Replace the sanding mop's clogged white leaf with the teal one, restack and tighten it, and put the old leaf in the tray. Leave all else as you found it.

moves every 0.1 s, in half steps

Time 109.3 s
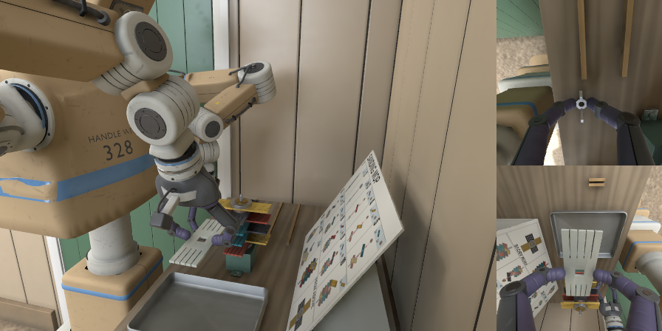C517 R479570365510594533405500530037t500473630i500527630e431490306 L468612448500600500596500472014t500519646i500489646e502513476

L501426502499498498500e492428517
L503406501i500507498e488414529
L509394499500496500500t500494498i500508497e486410545
L516392499501494502500t500493497i500510496e480414555
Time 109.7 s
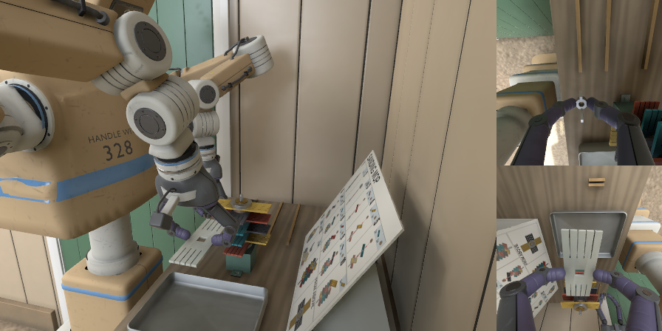C517 R479570365510594533405500530037t500473630i500527630e431490306 L470593448501600500597499474014t500519645i500489646e500497481

L519392497501494502500t500492497i500512495e475418558
L522394493500494500500t500491497i500513494
L526400486500494500500t500491497i500515494
L535412473501494502500
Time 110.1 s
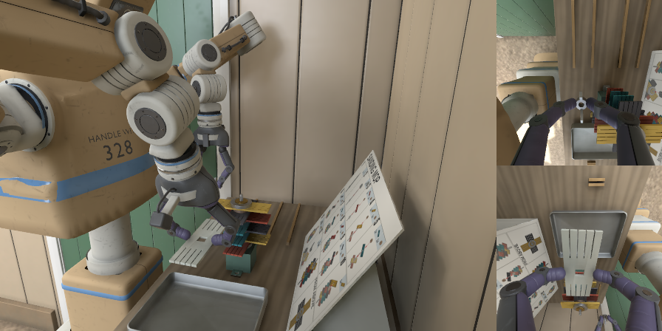C517 R479570365510594533405500530037t500473630i500527630e431490306 L475572445501600499598499478012t500518645i500489646e494482491

L545434452501494502500
L553456433t500490497
L555480422500496500500
L555494422499496498500
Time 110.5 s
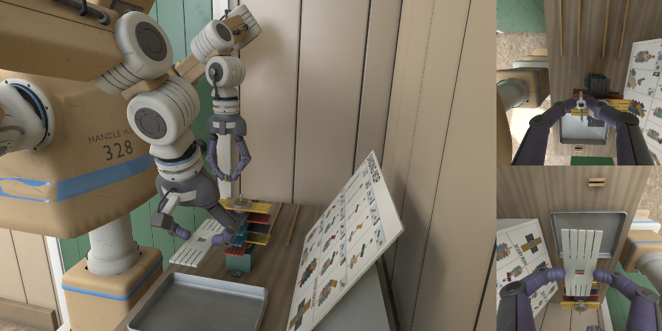C517 R479570365510594533405500530037t500473630i500527630e431490306 L486565431499600500598501482012t500518645i500489646e491478486

L546502438
L534502452499498498500
L521508470
L514512481
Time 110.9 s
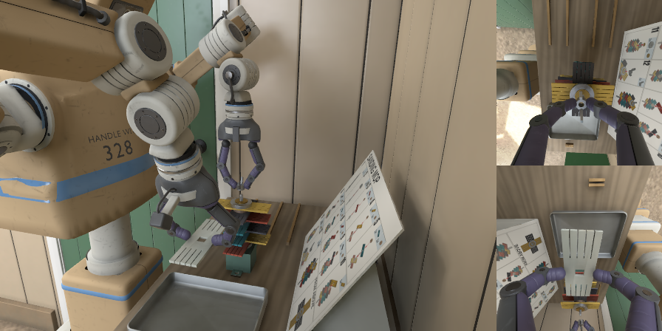C517 R479570365510594533405500530037t500473630i500527630e431490306 L493566422499600500598501483012t500518645i500489646e489481476

L507510493t500492497i500512495
Lt500496498i500508497
Lt500497499i500506498
hold
hold
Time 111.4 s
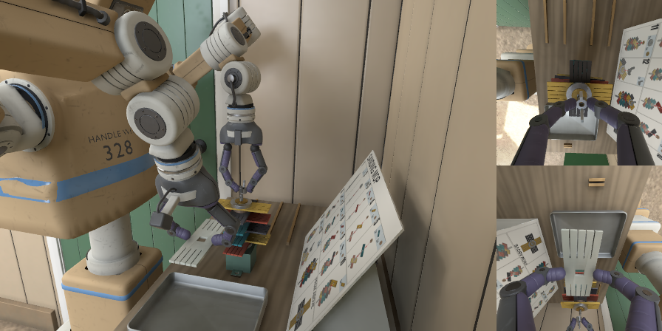C517 R479570365510594533405500530037t500473630i500527630e431490306 L493567421500600500598500483014t500519646i500489647e489482474

L495498503
L492500505
L492502505
L496506505e499500498
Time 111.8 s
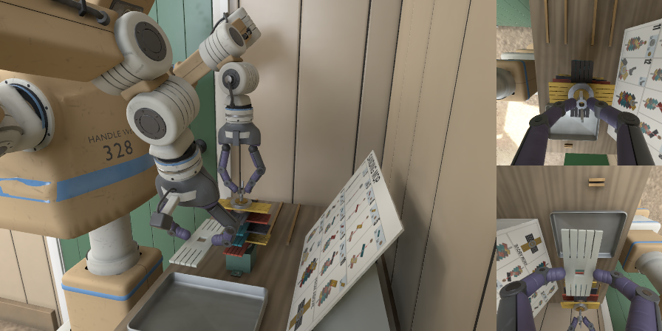C517 R479570365510594533405500530037t500473630i500527630e431490306 L492568421500600500598500483014t500519646i500489647e490482475

L499508503
L499510503
L497510502
L498510504500506500500
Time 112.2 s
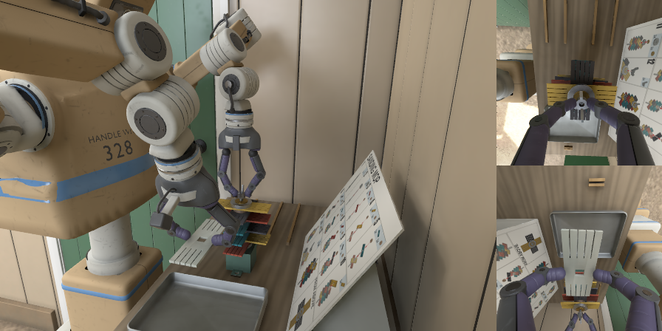C517 R479570365510594533405500530037t500473630i500527630e431490306 L492570421500600500598500482014t500519646i500489647e490482474

L499504503499538498500
L500500504499574498500
L500498504500596500500t500495498i500507497
L500498504500598500500t500494498i500509496
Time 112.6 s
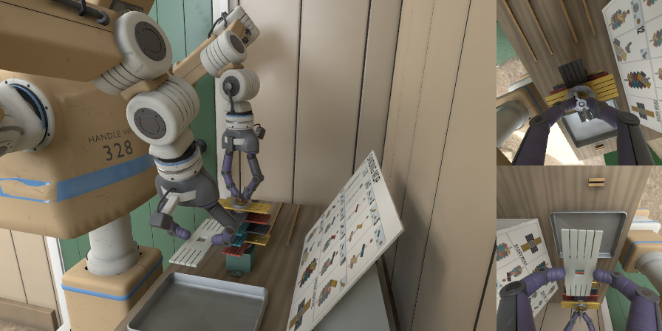C517 R479570365510594533405500530037t500473630i500527630e431490306 L493571422500600500577500436013t500519645i500489647e489481474

L502498503500596500500t500493498i500510496
L502498503500590500500t500492498i500512495e485484495
L499498503498560501500t500491497i500514494
Lt500491496i500515493
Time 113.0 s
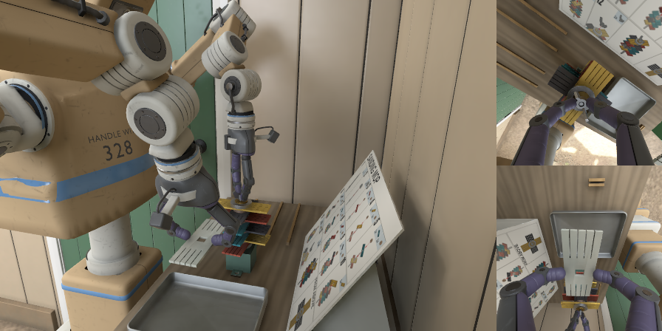C517 R479570365510594533405500530037t500473630i500527630e431490306 L493571422499600500535500406012t500518646i500489646e486478474

L499498503499504498500
hold
L498496501500500500500
hold
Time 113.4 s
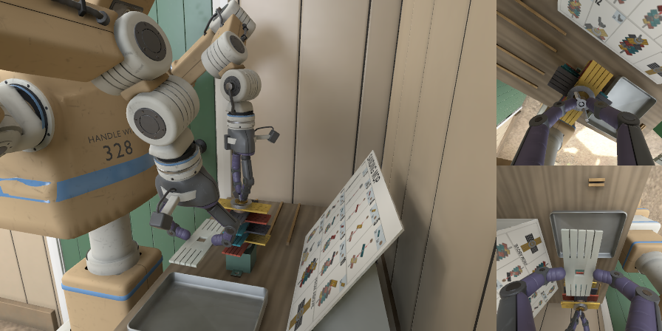C517 R479570365510594533405500530037t500473630i500527630e431490306 L493571422500600500535500406012t500518645i500489646e486478474

hold
L494496516t500493498i500511495
L487492525t500498499i500504498
L478490521500490500500t500500499i500498501
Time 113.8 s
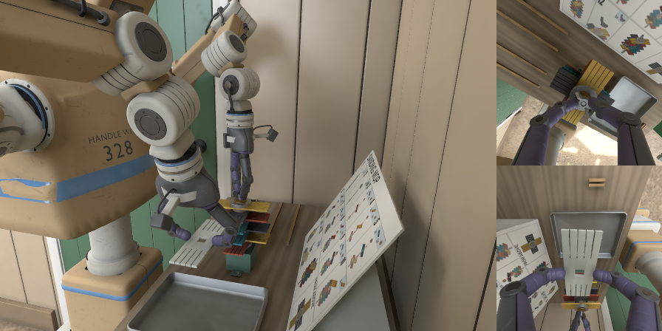C517 R479570365510594533405500530037t500473630i500527630e431490306 L492570424500600499535499406015t500523646i500492645e487477476

L465490513500480500500t500500499i500495501
L450492515500476500500t500500499i500492501
L446496527502474499500t500511499i500479500
L461498544501474502500t500519499i500475500
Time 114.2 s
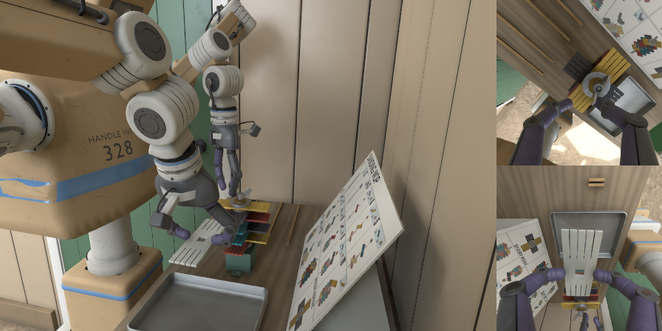C517 R478570365511594533405500530037t500473630i500527630e431490306 L483569427501600499551499414040t500534646i500477646e487476478

L488498552501476502500t500519498
L519500545501474502500t500512499
L542500525501474502500i500496500
L552500496502472499500t500503500
